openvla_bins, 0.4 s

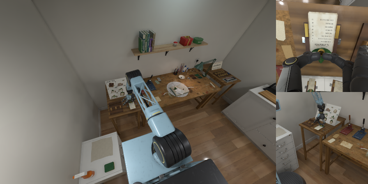R -108 142 1384, 1 67 75, -95 23 -20, 3, tips 0 -16 158, 30 119 162, 0 10 160, -30 124 157. Base. Camera 2044, 0 -66 -75

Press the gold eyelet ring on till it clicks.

128 130 130 128 128 128 0 128 132 128 128 128 128 128 126 128 128 128 128 128 128 128
